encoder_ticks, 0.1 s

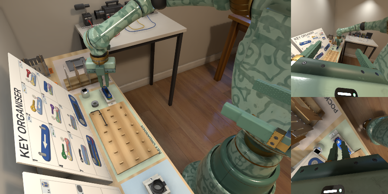R joints 66 69 -80 80 106 -83 -29, 449 -501 54, 0 -1 -100, -90 44 -1, 13. L joints 22 28 -20 142 -120 65 -42, 341 17 354, 21 -97 -7, -97 -21 -12, 110. Torso joints 368. Base. Camera 613 134 577, -37 -63 -69, -87 50 1
2795,2834,1138,2956,3256,1101,1720,13,2303,2364,1821,3669,679,2787,1568,110,368,0,0,2048

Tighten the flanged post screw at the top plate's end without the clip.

2791,2828,1144,2965,3257,1090,1639,13,2303,2364,1821,3669,679,2787,1568,110,368,0,0,2048
